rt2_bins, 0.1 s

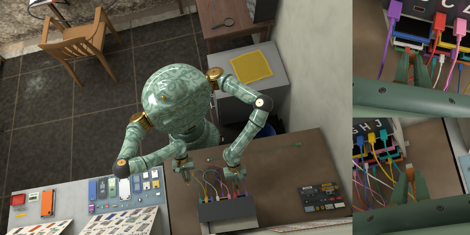R 454 -177 215, 60 -23 -77, -36 -93 0, 14. L 609 34 143, 60 -23 -76, -36 -93 0, 11. Base. Camera 727 -106 1577, -41 3 -91, 48 86 -18

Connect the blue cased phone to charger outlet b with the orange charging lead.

0 128 128 128 128 128 128 255 132 130 128 128 128 128 255 128 128 128
